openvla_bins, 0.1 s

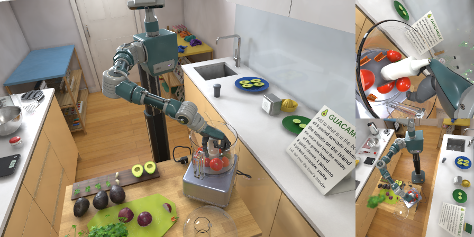R 158 141 953, 13 94 31, 97 -18 14, 56, tips 15 11 124, 24 82 125, 6 83 125, -10 40 61, -22 40 56. Base. Camera 886, -7 -82 -56

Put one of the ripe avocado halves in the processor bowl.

128 128 128 128 128 128 150 128 128 128 128 128 128 128 128 128 128 128 128 128 128 128 128 128 128
